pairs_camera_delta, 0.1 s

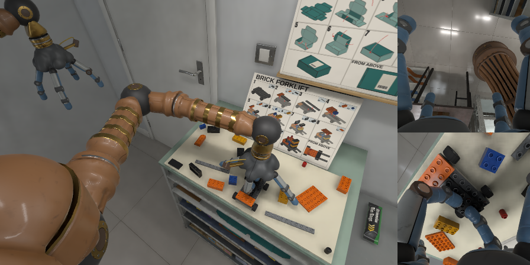R 209 190 755, 9 69 72, 59 -61 52, 14, tips 0 -17 163, 141 0 162, 0 17 164, -146 0 158. L -511 -173 811, 9 70 71, 95 -26 14, 195, tips 0 110 179, 110 0 179, 0 -110 179, -110 0 179. Base. Camera 748, -9 -69 -71

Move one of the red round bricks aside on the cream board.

R: position x=+0 y=-2 z=-2 grip=-1 thumb thumb_x=+0 thumb_y=+0 thumb_z=+0 index index_x=+5 index_y=+0 index_z=-4 middle middle_x=+0 middle_y=-1 middle_z=-1 ring ring_x=+0 ring_y=+0 ring_z=+0 | L: position x=+0 y=+0 z=+0 | base forward=+0 left=+0 turn_left=+0.0
